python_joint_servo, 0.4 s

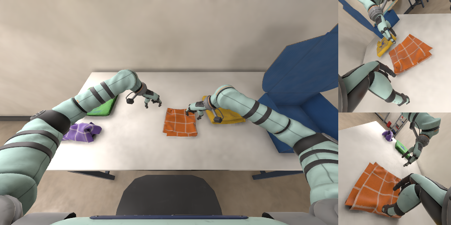R joints 44 52 -42 111 90 -72 9, 454 -123 76, 0 0 -100, 41 91 0, 29, tips 13 11 104, 13 67 105, 6 37 62. L joints 60 41 -50 87 105 -78 -12, 519 84 79, 0 6 -100, -17 98 6, 37, tips 13 -4 105, 13 -71 105, 6 -37 62. Torso joints 249. Base. Head 0 48. Camera 133 -1 565, 58 0 -82, 0 -100 0
right.servo_j([0.767, 0.902, -0.740, 1.942, 1.566, -1.264, 0.160])
right.gripper.move(0.029)
right.move_thumb(0.013, 0.011, 0.104)
right.move_index(0.013, 0.067, 0.105)
right.move_middle(0.006, 0.037, 0.062)
left.servo_j([1.045, 0.715, -0.871, 1.517, 1.828, -1.361, -0.204])
left.gripper.move(0.037)
left.move_thumb(0.013, -0.004, 0.105)
left.move_index(0.013, -0.071, 0.105)
left.move_middle(0.006, -0.037, 0.062)
torso.move(0.249)
base.move(0.000, 0.000, 0.000)
head.move(-0.001, 0.836)

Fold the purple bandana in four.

right.servo_j([0.786, 1.001, -0.700, 2.049, 1.543, -1.292, 0.397])
right.move_thumb(0.012, 0.010, 0.104)
right.move_index(0.012, 0.068, 0.105)
left.servo_j([0.948, 0.959, -0.809, 1.816, 1.708, -1.255, 0.145])
left.gripper.move(0.029)
left.move_thumb(0.013, -0.009, 0.105)
left.move_index(0.013, -0.065, 0.105)
